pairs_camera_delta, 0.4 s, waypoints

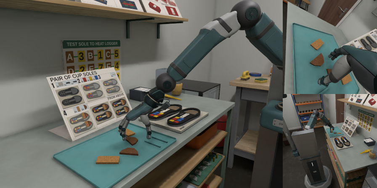R -19 164 814, 1 97 24, -100 1 0, 78, tips 16 0 124, 24 93 125, 7 94 125. Base. Camera 422, 0 -97 -25

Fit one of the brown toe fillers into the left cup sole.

position x=-29 y=+24 z=-33 rotation rx=-0.5 ry=-3.1 rz=-0.3 grip=+1 thumb thumb_x=+0 thumb_y=+0 thumb_z=+0 index index_x=+0 index_y=+0 index_z=+0 middle middle_x=+0 middle_y=+1 middle_z=+0 | base forward=+0 left=+0 turn_left=+0.0
